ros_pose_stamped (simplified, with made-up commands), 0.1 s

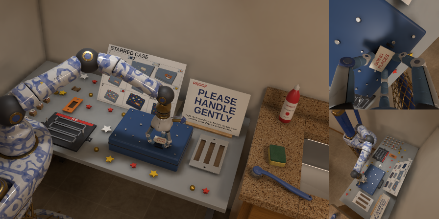R 339 -503 106, 1 0 -100, -100 10 -1, 46, tips 0 -33 147, 25 15 146, -26 17 147. Base. Camera -786 -723 1215, 76 15 -63, 26 -96 9
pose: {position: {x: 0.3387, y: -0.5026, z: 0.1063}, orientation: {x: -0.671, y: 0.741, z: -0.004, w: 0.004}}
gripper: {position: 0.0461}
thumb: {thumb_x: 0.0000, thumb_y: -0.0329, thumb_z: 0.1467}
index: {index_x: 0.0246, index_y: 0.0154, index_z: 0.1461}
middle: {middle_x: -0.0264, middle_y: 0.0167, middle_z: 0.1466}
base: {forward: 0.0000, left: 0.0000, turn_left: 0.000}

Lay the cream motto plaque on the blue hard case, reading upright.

pose: {position: {x: 0.3357, y: -0.5034, z: 0.1051}, orientation: {x: -0.668, y: 0.744, z: -0.018, w: 0.016}}
gripper: {position: 0.0313}
thumb: {thumb_x: 0.0000, thumb_y: -0.0290, thumb_z: 0.1458}
index: {index_x: 0.0249, index_y: 0.0144, index_z: 0.1459}
middle: {middle_x: -0.0255, middle_y: 0.0143, middle_z: 0.1462}
base: {forward: 0.0002, left: 0.0000, turn_left: 0.000}
